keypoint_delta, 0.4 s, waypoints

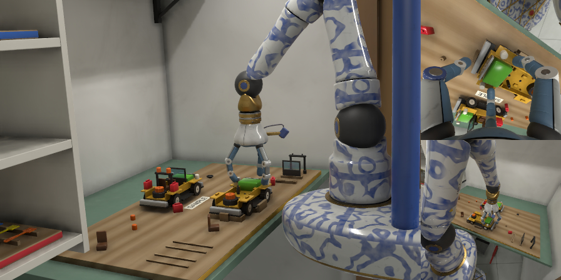R 92 388 1411, 0 100 0, -49 0 -87, 82, tips 0 -48 147, 45 25 147, -42 24 147. Base. Camera 471, -1 20 98, 100 6 0

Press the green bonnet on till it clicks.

R499483500497500496502500504t500499500i498499500m500500500 B500500500
